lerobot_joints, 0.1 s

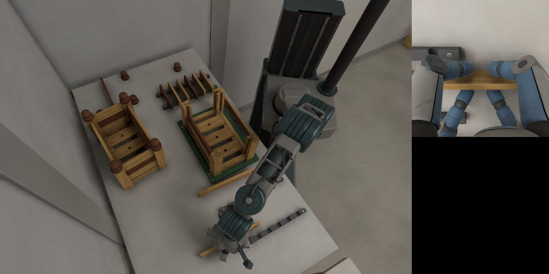R joints -9 38 44 75 0 61 70, 641 -205 31, 0 0 -100, -15 -99 0, 36, tips 0 -27 157, 28 0 158, 0 27 157, -28 0 157. Torso joints 587. Base. Camera 809 -260 979, -51 -7 -86, -15 99 1
{"j1.pos": -8.7, "j2.pos": 37.5, "j3.pos": 44.4, "j4.pos": 74.7, "j5.pos": 0.2, "j6.pos": 61.0, "j7.pos": 69.6, "grip.pos": 22, "thumb_x.pos": 0.0, "thumb_y.pos": -27.2, "thumb_z.pos": 156.9, "index_x.pos": 27.6, "index_y.pos": 0.0, "index_z.pos": 157.7, "middle_x.pos": 0.0, "middle_y.pos": 27.4, "middle_z.pos": 157.2, "ring_x.pos": -27.9, "ring_y.pos": 0.0, "ring_z.pos": 157.2, "t1.pos": 586.8, "forward.pos": 0.0, "left.pos": 0.0, "turn_left.pos": 0.0}

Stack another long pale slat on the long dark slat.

{"j1.pos": -8.8, "j2.pos": 37.5, "j3.pos": 44.5, "j4.pos": 74.8, "j5.pos": 0.3, "j6.pos": 60.9, "j7.pos": 69.6, "grip.pos": 21, "thumb_x.pos": 0.0, "thumb_y.pos": -25.2, "thumb_z.pos": 157.0, "index_x.pos": 24.5, "index_y.pos": 0.0, "index_z.pos": 157.1, "middle_x.pos": 0.0, "middle_y.pos": 25.3, "middle_z.pos": 157.2, "ring_x.pos": -25.8, "ring_y.pos": 0.0, "ring_z.pos": 157.3, "t1.pos": 586.8, "forward.pos": 0.0, "left.pos": 0.0, "turn_left.pos": 0.0}
